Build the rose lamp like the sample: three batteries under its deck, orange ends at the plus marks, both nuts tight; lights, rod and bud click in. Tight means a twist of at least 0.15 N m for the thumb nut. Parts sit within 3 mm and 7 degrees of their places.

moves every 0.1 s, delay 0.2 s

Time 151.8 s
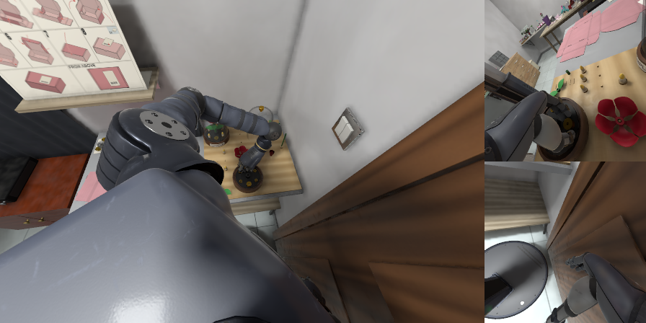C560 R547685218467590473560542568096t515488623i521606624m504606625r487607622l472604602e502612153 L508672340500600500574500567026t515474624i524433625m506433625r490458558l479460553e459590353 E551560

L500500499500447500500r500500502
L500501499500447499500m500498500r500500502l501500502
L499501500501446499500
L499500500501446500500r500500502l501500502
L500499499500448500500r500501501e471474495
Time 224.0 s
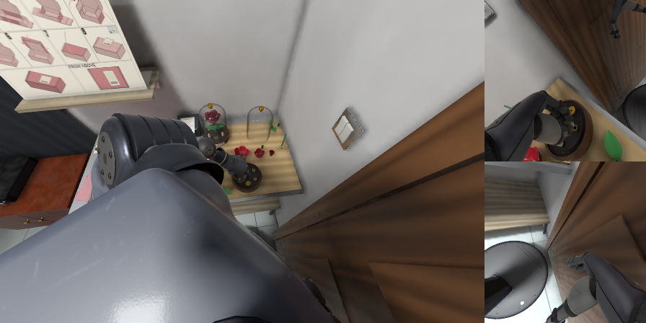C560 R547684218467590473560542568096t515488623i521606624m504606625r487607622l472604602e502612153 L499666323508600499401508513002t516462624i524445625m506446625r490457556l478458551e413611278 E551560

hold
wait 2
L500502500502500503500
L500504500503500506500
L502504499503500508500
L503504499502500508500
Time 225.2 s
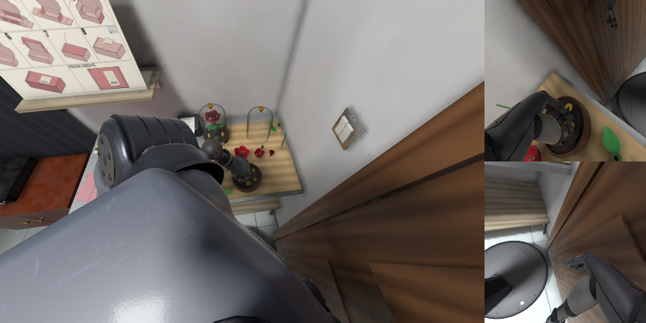C560 R547685218467590473560542568096t515488623i521606624m504606625r487607622l472604602e502612153 L499668323496600503401496513002t516462624i524445625m506446625r490457556l478458551e415613280 E551560

L501502500499500498500
L498502500499500494500e498497492
L495502500499500490500
L494502500498500489500
L495502501499500491500
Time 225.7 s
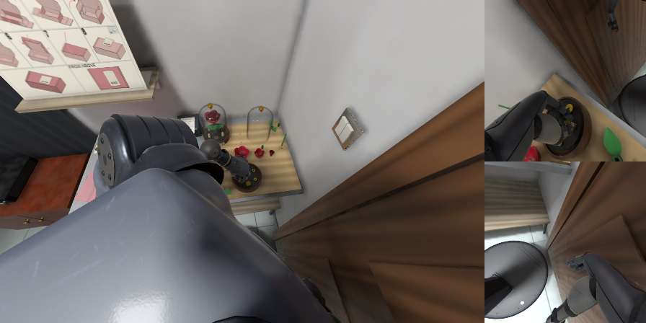C560 R547685218467590473560542568096t515488623i521606624m504606625r487607622l472604602e502612153 L499669323502600502401502513002t515462624i524445625m506446625r490457556l478458551e415613279 E551560

L497503501499500495500
hold
L499502500500499499500
hold
L499502500500500500500
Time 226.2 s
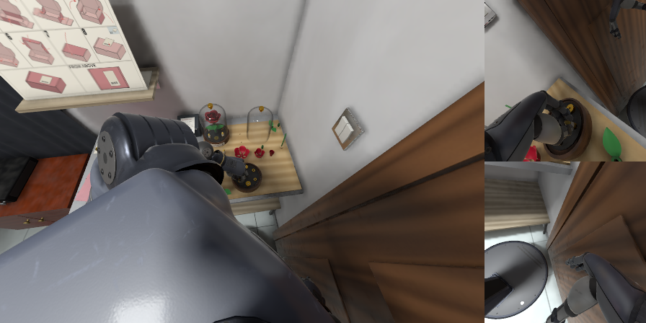C560 R547685218467590473560542568096t515488623i521606624m504606625r487607622l472604602e502612153 L498669324513599501402513513002t515462624i524445625m506446625r490457556l478458551e413610276 E551560

Lt500490496i499505498m500505497
L500503500t501483494i498508498m500508496
L500504500500500501500t501482493i498509497m499509495
L500506500t501482493
L499508500500500499500m499510495
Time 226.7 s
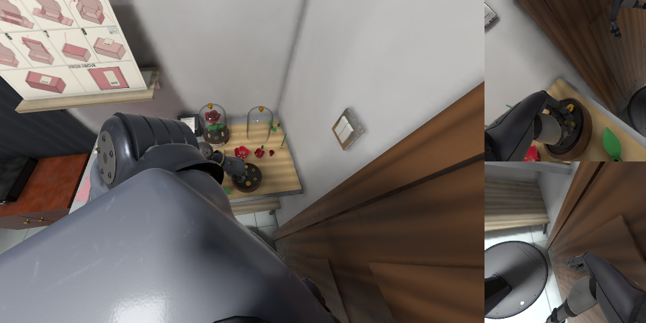C560 R547685218467590473560542568096t515488623i521606624m504606625r487607622l472604602e502612153 L498669324513599501402513513001t516462624i524445625m506446625r490457556l478458551e413610276 E551560

L498509500499500498500t502482493m500507497
L498509501t501489496i498507497m501501500
L499509501500500499500t501497499i498505498m501497502r500501501l501500501
L500509501500500499500t500499500i498505498m501496502r500501503l501501502
L499509501
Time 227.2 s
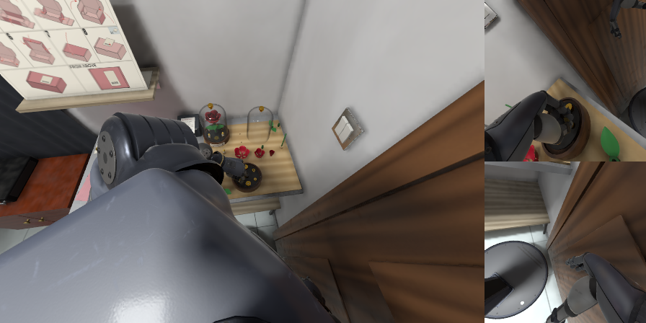C560 R547685218467590473560542568096t515488623i521606624m504606625r487607622l472604602e502612153 L498671324515599501402515513000t515457622i525443626m505452622r490457556l478458551e413611276 E551560

L499509501500500500500t500496499r500501503l500501503
L499509501500500500500t500494498i498507498m500497502
Lt500493498i497507498l500500501
Lt500492497i497508498m500498502r500500499
Lt500491497l501500499
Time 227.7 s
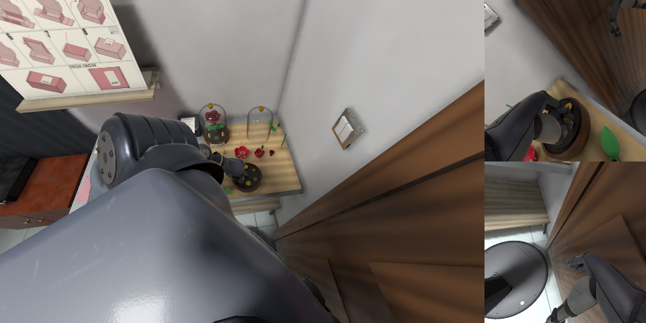C560 R547685218467590473560542568096t515488623i521606624m504606625r487607622l472604602e502612153 L498671324517599501402517513000t516459623i525443626m505453621r490459560l478460555e413611276 E551560

Lt501490496i497509497m501499501
hold
L500507500t501488495i497511496m500500501r500499498l500499499
L500503500
L500500500t500490496i498509497
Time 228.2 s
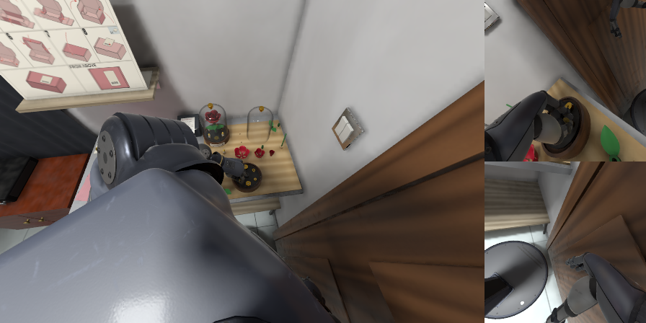C560 R547685218467590473560542568096t515488623i521606624m504606625r487607622l472604602e502612153 L498671324517599501402517513000t516459623i525442626m506453621r490459559l479460554e413611276 E551560

L500499500t500497499i499503499m500500499r500501501l500501500
Lt500501500i500499500m500499499l500501501
Lt500503500i500497500m500498499
Lt500504500i499497500m501496500
Lt500505500i499496500m501495501
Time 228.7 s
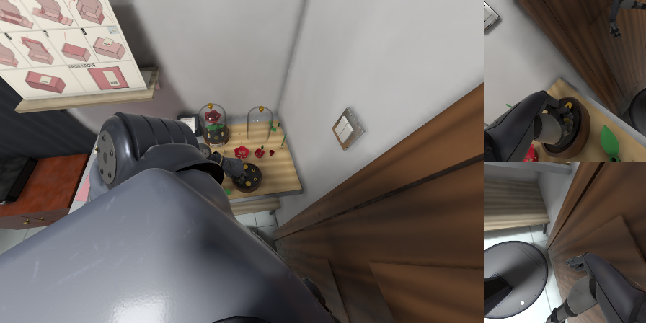C560 R547685218467590473560542568096t515488623i521606624m504606625r487607622l472604602e502612153 L497671324516599500402516513000t516460623i525441626m505453620r490459559l478460553e412610275 E551560

Lt499507501i499495499m501486504r500500502l501501502
Lt499506501m501481506r500500504l501501504
Lt499505501i499498499m501479506
Li499500500m500485504r500499503l500500503
Li500502500m500499501r500500502
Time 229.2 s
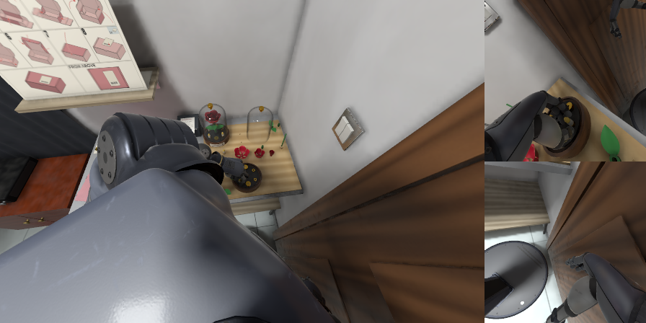C560 R547685218467590473560542568096t515488623i521606624m504606625r487607622l472604602e502612153 L498671324517599501402516513016t515467624i524435625m506438624r490459562l479461556e412610275 E551560

Lt500501500m500505499r500500502l500500502
Lm500507499
Lr500501501
Lr500501501
L500499500
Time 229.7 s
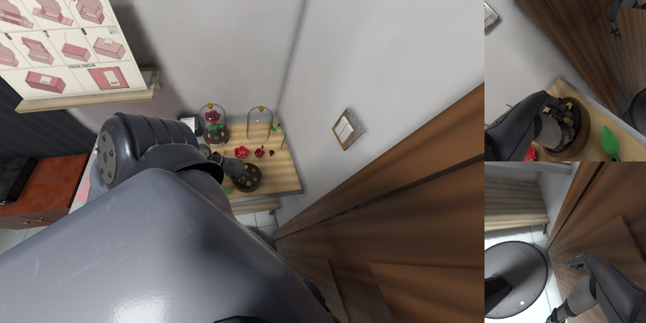C560 R547685218467590473560542568096t515488623i521606624m504606625r487607622l472604602e502612153 L498671324516599501402516513019t515470624i524436625m507435625r490459565l478461559e412610275 E551560

L500494500
L498487501500499500500
L489484505499494501500
L478483510499488501500
L465489515499482502500
L455496519499478503500e494487472
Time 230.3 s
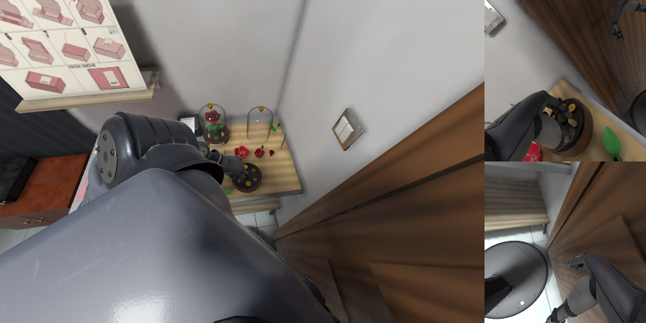C560 R547685218467590473560542568096t515488623i521606624m504606625r487607622l472604602e502612153 L495666325516599501402516509019t515470624i524436625m506436625r490460566l478461560e410608274 E551560

L451501521499477503500e497490473
L452504522499478502500e499492478
L457506519499480502500
L465508516499483502500
L478511510499488502500
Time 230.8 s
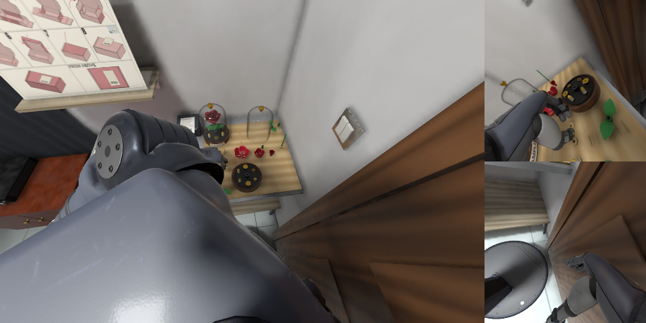C560 R547684218467590473560542568096t515488623i521606624m504606625r487607622l472604602e502612153 L472664335511599504405512471019t515470624i524436625m506436625r490460566l478461560e407601262 E551560

L489511505499493501500
L496507502500497501500
hold
hold
L501500499500500500500
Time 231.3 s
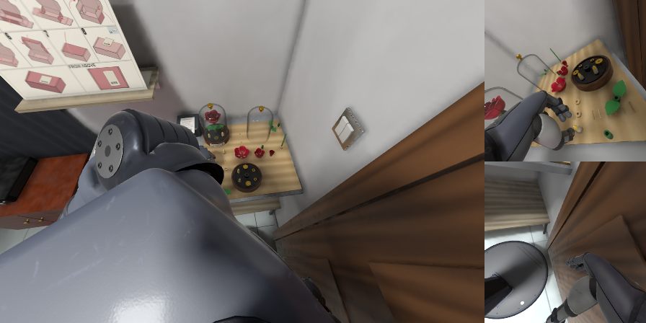C560 R547685218467590473560542568096t515488623i521606624m504606625r487607622l472604602e502612153 L461669340508600504413509452019t515470624i524436625m506436625r490460566l479461560e409602258 E551560

hold
L500500500
hold
hold
L500505500
L499510501
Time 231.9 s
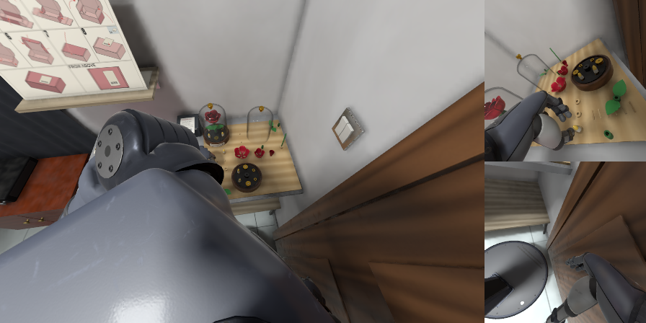C560 R547685218467590473560542568096t515488623i521606624m504606625r487607622l472604602e502612153 L461669340508600504413509452019t515470624i524436625m506436625r490460566l479461560e409602258 E551560

L499513501
L500514500
L500513500
L500510500
L500507500
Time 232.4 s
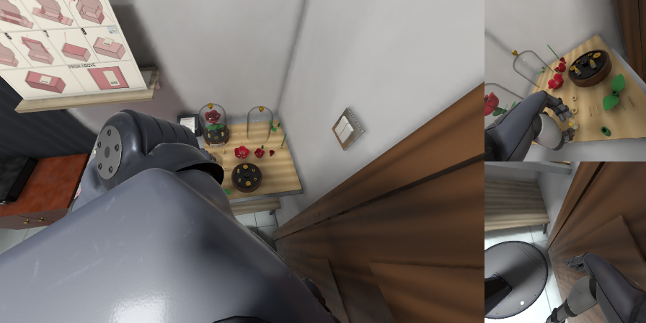C560 R547685218467590473560542568096t515488623i521606624m504606625r487607622l472604602e502612153 L461675340508600504413509452019t515470624i524436625m506436625r490460566l479461560e410604259 E551560

L500504500
hold
hold
Lt500497500i500504500m500504500
Li500505500m500505500
Lt500497500i500505500m500505500
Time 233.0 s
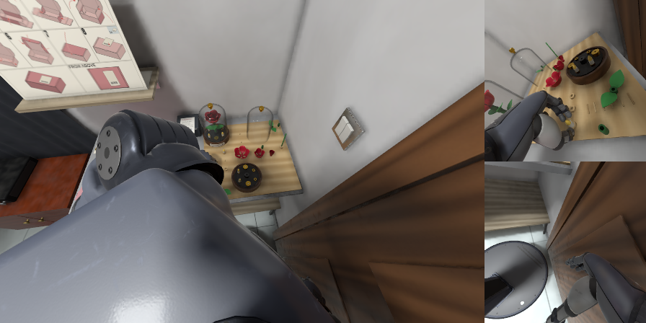C560 R547685218467590473560542568096t515488623i521606624m504606625r487607622l472604602e502612153 L461677340508600504413509452019t515470624i524436625m506436625r490460566l479461560e411605259 E551560

Lt500497500i500505500m500505500
Lt500497500i500505500m500505500
Lt500497501i500505500m500506500
Lt500497501i500505500m500506500
Lt500499499i499501499m500501499
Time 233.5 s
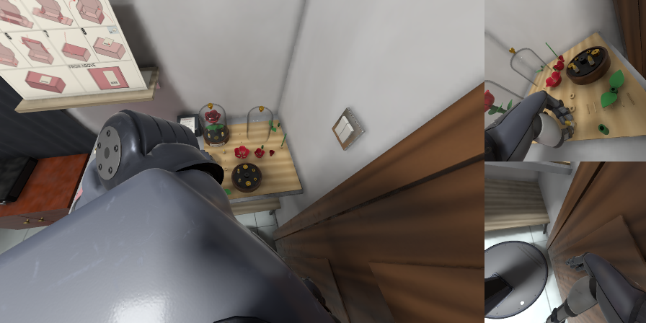C560 R547685218467590473560542568096t515488623i521606624m504606625r487607622l472604602e502612153 L461677340508600504413509452007t515465624i524444626m507444626r490460566l478461560e411605259 E551560

Lt500494498i499502499m499502498r500500499l500500499
Lt501490496i499503498m499503497r500500497l501500497
Lt501491497
Lt501492497i499506498m500505498r500500497l501499497
Lt500496499i499505499m500503499r500500497l501500497
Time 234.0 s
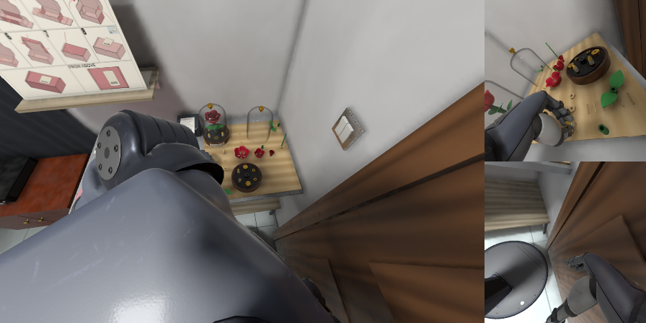C560 R547685218467590473560542568096t515488623i521606624m504606625r487607622l472604602e502612153 L461677340508600504413509452003t515464624i524445625m506446625r490460565l479461559e411605259 E551560

hold
Lt500495499r500500497l500500498
L500499500
L501493500
L504485500t501494498r499499499l500499499
